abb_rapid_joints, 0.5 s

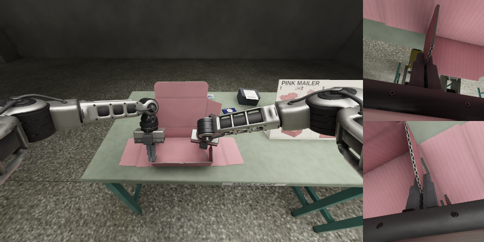R joints 84 23 -117 94 -125 64 -81, 493 -107 31, 39 -11 -92, -22 -98 2, 2. L joints 79 26 -101 79 -74 89 -128, 393 121 70, -48 -1 -88, 1 -100 1, 2. Torso joints 447. Base. Head 0 43. Camera 121 0 526, 73 0 -68, 0 -100 0
T_ROB_R: MoveAbsJ [83.8,22.8,-116.9,93.9,-125.1,64.2,-80.6], vmax, fine, tool0;
T_ROB_R: g_MoveTo 2.2;
T_ROB_L: MoveAbsJ [78.7,26.0,-101.5,78.9,-73.8,89.1,-128.5], vmax, fine, tool0;
T_ROB_L: g_MoveTo 2.1;
Set_torso [447.4];
Set_base [0.0,0.0,0.0];
Set_head [0.0,43.0];

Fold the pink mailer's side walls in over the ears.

T_ROB_R: MoveAbsJ [83.3,22.8,-117.3,93.9,-126.2,63.8,-79.9], vmax, fine, tool0;
T_ROB_R: g_MoveTo 0.4;
T_ROB_L: MoveAbsJ [75.4,14.2,-101.9,54.4,-68.2,102.9,-143.3], vmax, fine, tool0;
T_ROB_L: g_MoveTo 0.0;
Set_head [0.1,42.9];
